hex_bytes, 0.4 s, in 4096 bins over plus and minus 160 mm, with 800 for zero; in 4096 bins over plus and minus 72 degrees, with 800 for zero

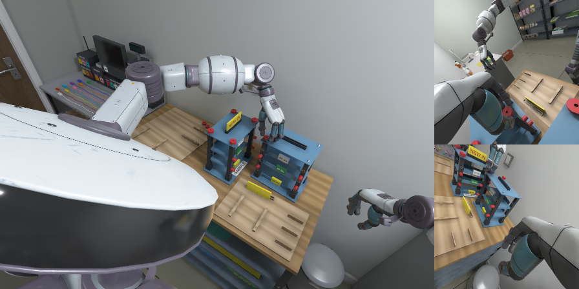R 523 694 415, 0 100 1, -3 -1 100, 31, tips 22 32 153, 33 84 154, 9 83 154. L 245 619 748, 0 100 0, -57 0 82, 26, tips 22 -33 153, 34 -79 155, 9 -81 155. Base. Camera 890, 3 67 74, 100 -5 0

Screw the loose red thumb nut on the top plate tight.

800800800800800800BE08008008008008008008008008008067FC8087FF8024ACB5C7FD7F58007FF7E38018007F1800800800800
